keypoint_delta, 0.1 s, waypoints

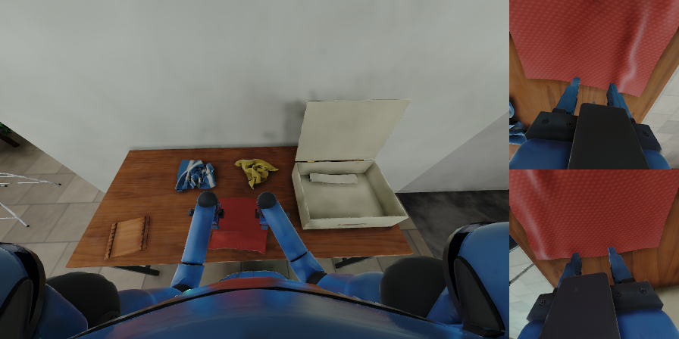R 48 824 293, 0 100 0, 4 0 100, 52. L -183 824 296, 0 100 0, -5 0 -100, 53. Base. Camera 873, 0 80 60, 100 0 0

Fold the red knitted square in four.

R501526500498501501499501501 L500525508500501501500500501 B500500500
